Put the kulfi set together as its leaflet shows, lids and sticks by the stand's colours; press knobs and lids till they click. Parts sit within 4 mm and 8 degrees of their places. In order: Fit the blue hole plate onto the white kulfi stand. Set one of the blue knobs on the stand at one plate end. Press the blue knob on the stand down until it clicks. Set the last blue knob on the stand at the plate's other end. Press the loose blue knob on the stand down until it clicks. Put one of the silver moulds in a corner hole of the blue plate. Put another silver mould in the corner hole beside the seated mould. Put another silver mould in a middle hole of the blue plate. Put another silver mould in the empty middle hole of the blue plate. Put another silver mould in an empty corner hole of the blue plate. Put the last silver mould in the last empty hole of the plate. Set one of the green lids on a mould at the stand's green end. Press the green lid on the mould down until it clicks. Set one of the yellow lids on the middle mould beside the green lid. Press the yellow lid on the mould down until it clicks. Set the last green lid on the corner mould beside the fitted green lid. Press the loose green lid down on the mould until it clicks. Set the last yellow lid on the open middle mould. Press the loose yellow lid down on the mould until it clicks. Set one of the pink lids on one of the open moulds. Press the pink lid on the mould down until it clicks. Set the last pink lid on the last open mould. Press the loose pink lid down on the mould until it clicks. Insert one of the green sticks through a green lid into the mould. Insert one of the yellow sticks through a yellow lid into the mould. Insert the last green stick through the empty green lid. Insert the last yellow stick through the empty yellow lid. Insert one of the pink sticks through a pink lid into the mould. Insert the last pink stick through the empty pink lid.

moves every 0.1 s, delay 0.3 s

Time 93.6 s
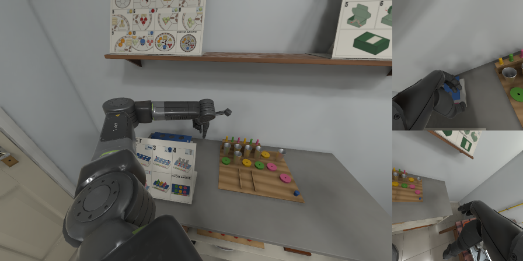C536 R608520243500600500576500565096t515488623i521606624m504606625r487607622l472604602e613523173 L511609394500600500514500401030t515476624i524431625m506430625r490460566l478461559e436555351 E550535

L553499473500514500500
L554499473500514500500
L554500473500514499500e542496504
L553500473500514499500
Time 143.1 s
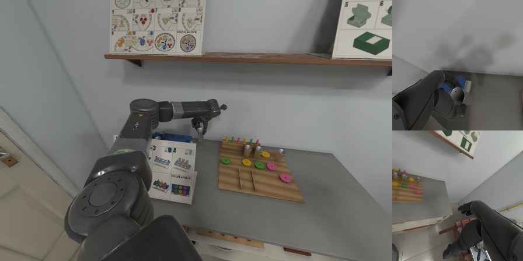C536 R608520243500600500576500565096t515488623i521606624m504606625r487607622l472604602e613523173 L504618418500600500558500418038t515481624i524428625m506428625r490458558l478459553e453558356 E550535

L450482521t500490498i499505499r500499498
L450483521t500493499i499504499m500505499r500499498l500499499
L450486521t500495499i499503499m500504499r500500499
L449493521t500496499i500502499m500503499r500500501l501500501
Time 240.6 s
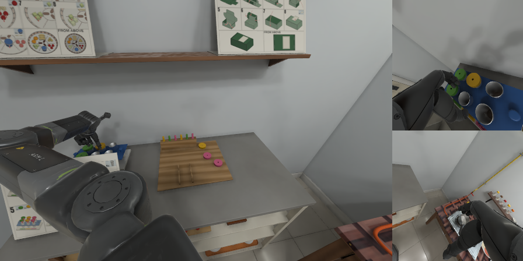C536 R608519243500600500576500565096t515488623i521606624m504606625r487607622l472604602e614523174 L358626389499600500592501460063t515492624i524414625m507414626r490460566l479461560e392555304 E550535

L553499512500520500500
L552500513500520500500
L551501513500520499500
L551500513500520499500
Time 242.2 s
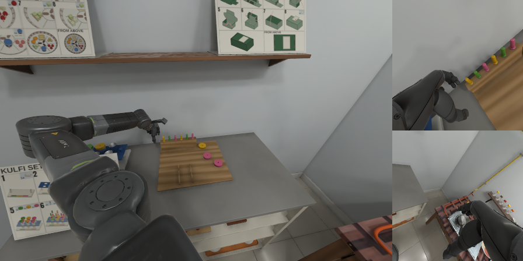C536 R608520243500600500576500565096t515488623i521606624m504606625r487607622l472604602e614523173 L439628411499600500503500400063t515492624i524414625m507414626r490460566l479461560e401555320 E550535

L551499512500520500500
L550500512500520500500
L551500512501520500500
L551500512501520499500
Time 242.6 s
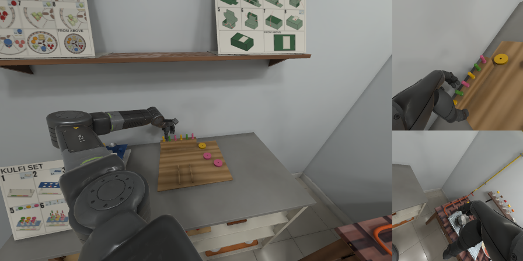C536 R608520243500600500576500565096t515488623i521606624m504606625r487607622l472604602e614523173 L460628416500600500475500403063t515492624i524414625m507414626r490460566l479461560e408557330 E550535

L550500512500519500500
L549500512500519500500
L549501511501520500500
L545504510501520500500e539505521
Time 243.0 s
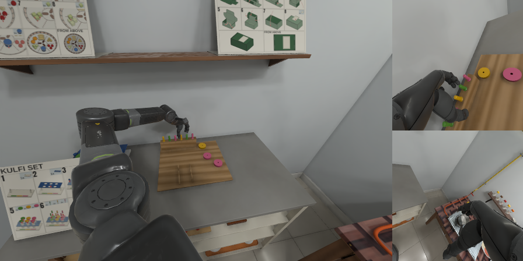C536 R608520243500600500576500565096t515488623i521606624m504606625r487607622l472604602e614523173 L480629421500600500449500414063t515492624i524414625m507414626r490460566l479461560e419559340 E550535

L539508508501520500500
L533511508501518500500
L527523506500512500500
L522530505
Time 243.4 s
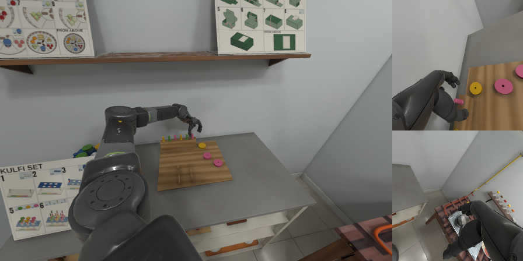C536 R608520243500600500576500565096t515488623i521606624m504606625r487607622l472604602e613523173 L499630426499600500427499431063t515492624i524414625m507414626r490460566l479461560e434562349 E550535

L514530502
L507524500501500500500
L501516499
L500510499
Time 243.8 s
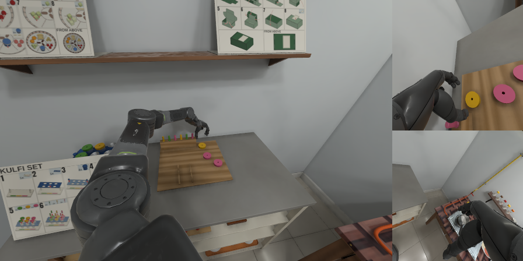C536 R607519243500600500576500565096t515488623i521606624m504606625r487607622l472604602e613523173 L510642429500600499418499442063t515492624i524414625m507414626r490460566l479461560e450569354 E550535

L499505499
L500503498
hold
L501500499
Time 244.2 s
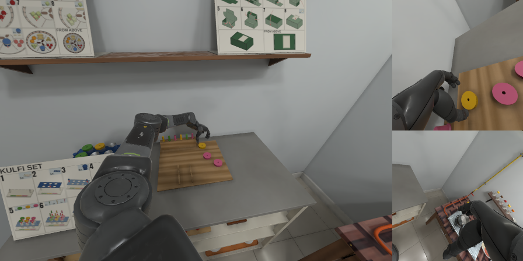C536 R607519243500600500576500565096t515488623i521606624m504606625r487607622l472604602e613523173 L510647429500600500418500442063t515492624i524414625m507414626r490460566l479461560e452572354 E550535

hold
hold
hold
hold
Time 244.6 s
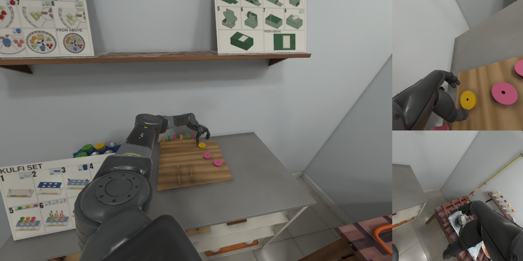C536 R607519243500600500576500565096t515488623i521606624m504606625r487607622l472604602e613523173 L510648429500600500418500442063t515492624i524414625m507414626r490460566l479461560e453572354 E550535

hold
L498498498
hold
L498498498
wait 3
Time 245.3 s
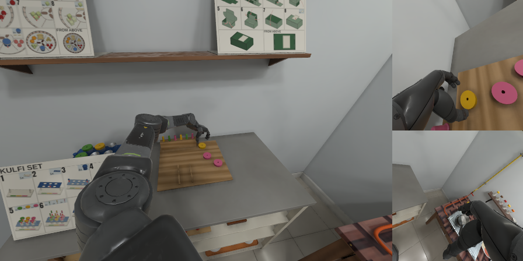C536 R607520243500600500576500565096t515488623i521606624m504606625r487607622l472604602e613523173 L510648429500600500418500442063t515492624i524414625m507414626r490460566l479461560e452572354 E550535

L500507499
L500517499
L500523499
L500522499t500496500i500503500m500503500
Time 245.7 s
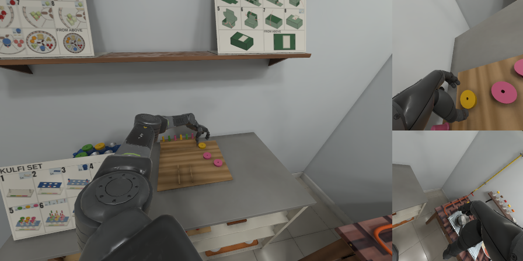C536 R607519243500600500576500565096t515488623i521606624m504606625r487607622l472604602e613523173 L509649429500600500418500442063t515492624i524414625m507414626r490460566l479461560e453573354 E550535

L500519498t500493500i500506500m500505500
L499514499m500505499
L500506499t500495500i500505500m500505499
Lt500496500i500505500m500505500
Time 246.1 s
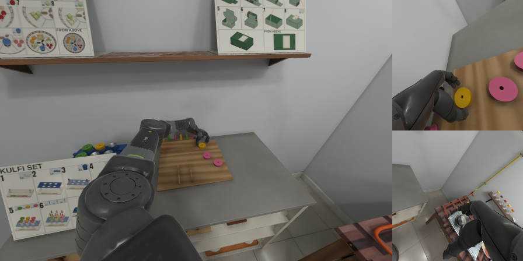C536 R607519243500600500576500565096t515488623i521606624m504606625r487607622l472604602e613523173 L509657429500600500418500442059t515490624i524416625m507416626r490460566l479461560e456578354 E550535

L500499498t500491500m500504500r500500499l500500499
Lt502478496i499509499m499509498r500500497l500500497
Lt503468492i498514498m499513496l501500497
Lt502474494i498512498m500512497r500500497
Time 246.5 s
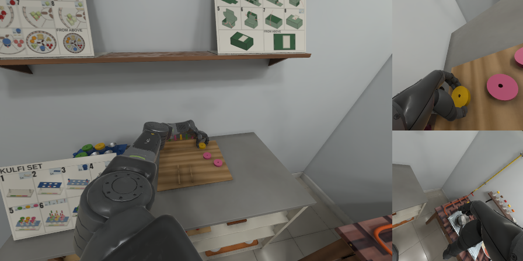C536 R607520243500600500576500565096t515488623i521606624m504606625r487607622l472604602e613523173 L510660429500600500418500442049t515486624i524422625m507421625r490460566l479461560e458581353 E550535

Lt501477495i499514498m500513497r500500497l501499498
Lt501481496i499511498m501511498r500500497l501500498
Lt500484497i499510499m501509498r500500497l500500498
L500499499t500487498i499508499m500507499r500500497l500500498
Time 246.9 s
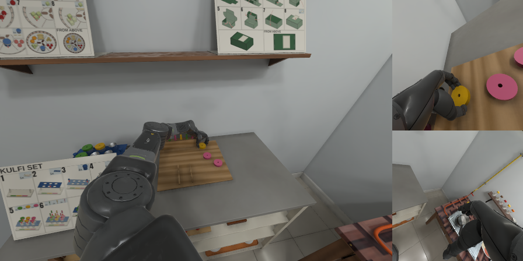C536 R607519243500600500576500565096t515488623i521606624m504606625r487607622l472604602e613523173 L509660429500600500418500442046t515483624i524422625m506421625r490460563l479461557e458580353 E550535

Lt500488498i499506499m500506499l500500498
Lt501489498r500499498l500499498
Lt501490499i499505500m500505499l500499498
Lt501489499i499506500r499499498
Lt501487499i499507500m500506499r499499499l500499499
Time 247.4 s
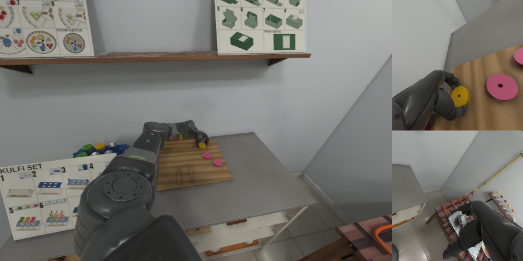C536 R607520243500600500576500565096t515488623i521606624m504606625r487607622l472604602e613523173 L509660429500600500418500442047t515484624i524422625m506421625r491460559l479460553e458581353 E550535

L500492499t501486498i499507499m500507499l500499499
L500479499r500498499e491484503
L500463499t501487498m500506499e484475504
L500449499t501488498i499506499e480469503
L496442497t501489499e476470501
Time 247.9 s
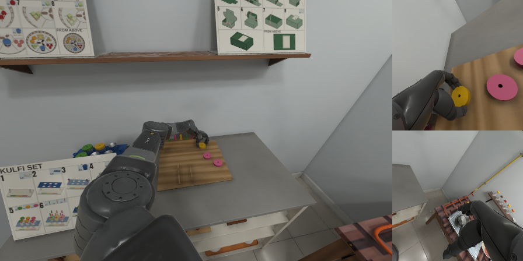C536 R607520243500600500576500565096t515488623i521606624m504606625r487607622l472604602e613523173 L509659429500600500418500442047t515484624i524422626m506422625r490459557l478458551e458580353 E550535

L491440496e473470497
L482446494500497500500
L474456492499492499500
L464468489499487499500
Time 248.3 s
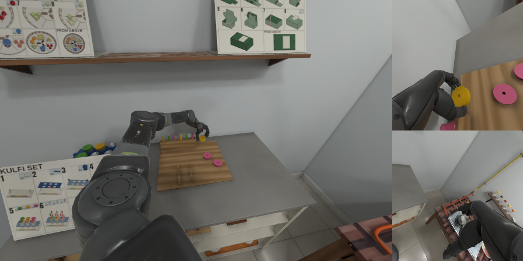C536 R607520243500600500576500565096t515488623i521606624m504606625r487607622l472604602e613523173 L509639429500600500418500442047t515485624i524422625m506422625r490457556l478458551e450569354 E550535

L458479488500483500500
L451488486500481500500
L447495484499480500500
L445498484499480500500
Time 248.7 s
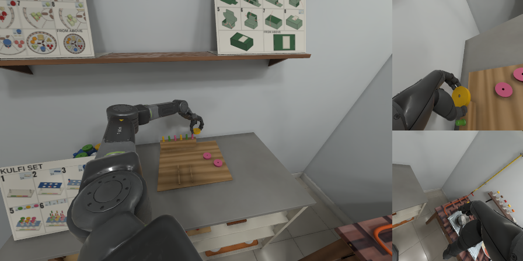C536 R607520243499600500576500565096t515488623i521606624m504606625r487607622l472604602e613523173 L497624426500600500427500432047t515485625i524422625m506422625r490457556l478458551e435561350 E550535

L444499484500480500500
L444499484500480500500
L444499484500480500500e469499470
L443499484499480500500e471500470
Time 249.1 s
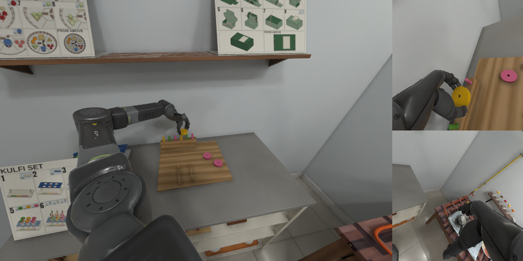C536 R608520243500600500576500565096t515488623i521606624m504606625r487607622l472604602e614523173 L475622420500600500449500414047t515485625i524422625m506422625r490457556l478458551e418559340 E550535

L443500484499480500500e475500469
L443500485500480500500e478496470
L443501484500480501500e480497470
L444499485500480501500e483498472
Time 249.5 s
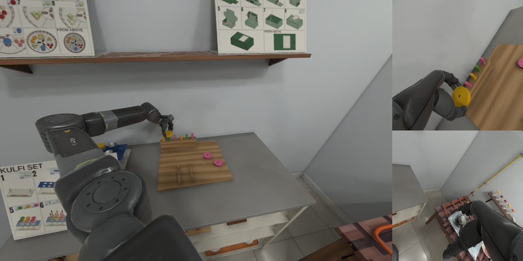C536 R608519243500600500576500565096t515488623i521606624m504606625r487607622l472604602e614523173 L452622413500600500475500403047t515485625i524422625m506422625r490457556l478458551e405558327 E550535

L444499485499480500500e485500473
L444500485499480500500
L443500484500480500500
L444500485500480501500
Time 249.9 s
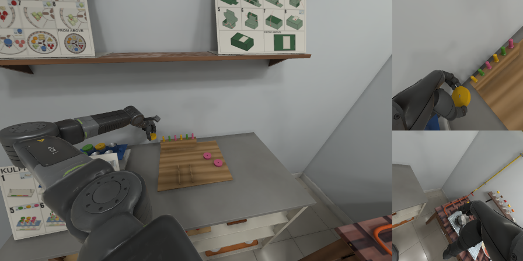C536 R608520243500600500576500565096t515488623i521606624m504606625r487607622l472604602e614523173 L426623406500600500506500400047t515485625i524422625m506422625r490457556l478458551e396557312 E550535

L444499485500480501500
L444499485500480501500e494499483
L444500485500480500500e495501485
L444500485500480500500e496502488
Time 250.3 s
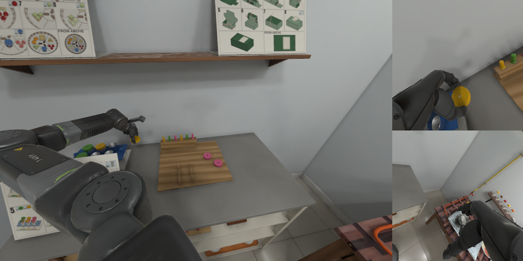C536 R608520243500600500576500565096t515488623i521606624m504606625r487607622l472604602e614524173 L403623400500600500534500406047t515485625i524422625m506422625r490457556l478458551e392556303 E550535

L444499485499480500500e497502489
L445499485499480501500
L445500485500480501500
L448500486500481501500
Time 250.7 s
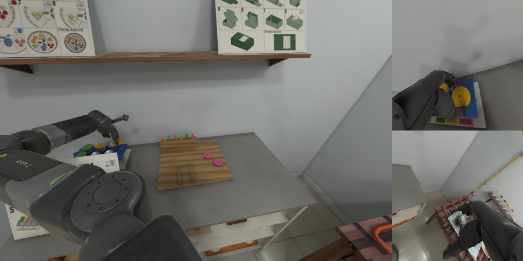C536 R608519243500600500576500565096t515488623i521606624m504606625r487607622l472604602e614523174 L382623395501600500556500417047t515485625i524422625m506422625r490457556l478458551e390555298 E550535

L457501488500483500500
L469504491500487501500
L480509494500492501500
L489510497
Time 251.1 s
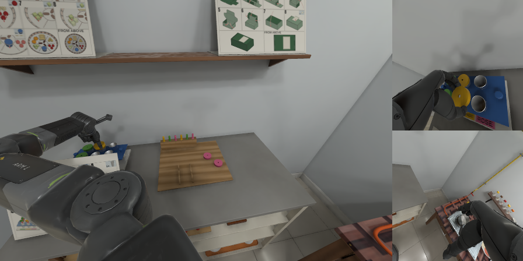C536 R608520243500600500576500565096t515488623i521606624m504606625r487607622l472604602e614523173 L360624389501600500577499436047t515485625i524422625m506422625r490457556l478458551e390556296 E550535

L496509499
L500506500
L502504500
L502502500
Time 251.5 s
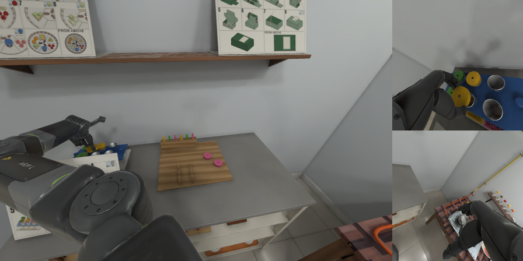C536 R608520243500600500576500565096t515488623i521606624m504606625r487607622l472604602e614523173 L352628386500600500583500444047t515485625i524422625m506422625r490457556l478458551e390558298 E550535

L502501500
hold
hold
hold
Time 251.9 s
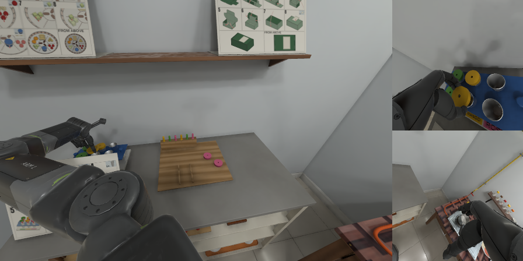C536 R608520243500600500576500565096t515488623i521606624m504606625r487607622l472604602e614524173 L352630386500600500582500443047t515485625i524422625m506422625r490457556l478458551e391559298 E550535

hold
hold
L503498500
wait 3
L500502500499500498500
L499505501497500495500
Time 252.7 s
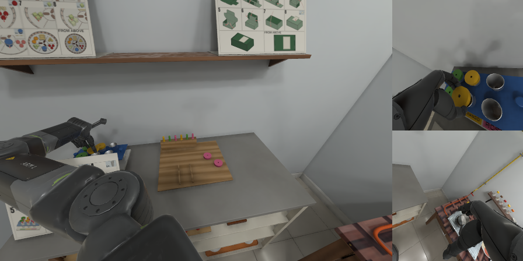C536 R608520243500600500576500565096t515488623i521606624m504606625r487607622l472604602e614523173 L352630386500600500583500443047t515485625i524422625m506422625r490457556l478458551e391559298 E550535

L498507502495500494500
L499506502495500494500
L498507501495500493500
L498506501496500493500
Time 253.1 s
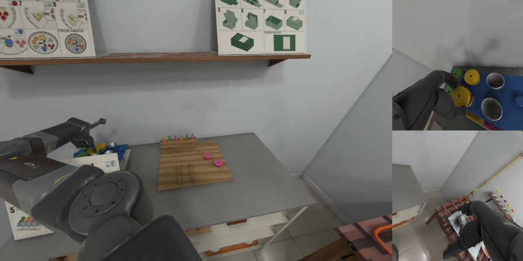C536 R608520243500600500576500565096t515488623i521606624m504606625r487607622l472604602e614523174 L352631386503600498583496444047t515485625i524422625m506422625r490457556l478458551e391560300 E550535

L499505501496500494500
L500504501497500496500
L501504500498500498500
L501504499
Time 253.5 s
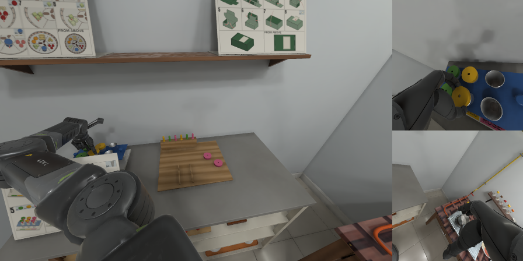C536 R608520243500600500576500565096t515488623i521606624m504606625r487607622l472604602e614523173 L351635387513599491581484444047t515485625i524422625m506422625r490457556l478458551e393564306 E550535

L503502498
L505500497501500501500
L505499496503500505500
L505500497506500510500
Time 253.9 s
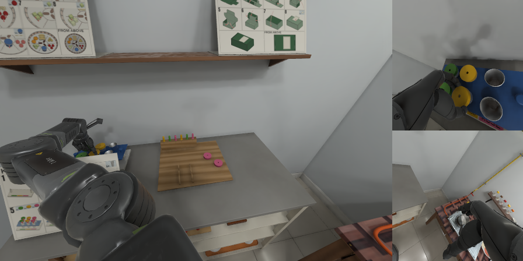C536 R608520243500600500576500565096t515488623i521606624m504606625r487607622l472604602e614524173 L351637387517598488581479445047t515485625i524422625m506422625r490457556l478458551e395566309 E550535

L505501497508500512500
L505502497508500511500
L503502499505500507500
L501503501
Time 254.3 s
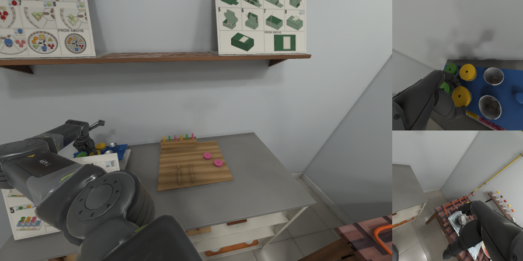C536 R608520243500600500576500565096t515488623i521606624m504606625r487607622l472604602e614524173 L352638386510599492582487444047t515485625i524422625m506422625r490457556l478458551e393564304 E550535

L500502502501500500500
hold
hold
hold
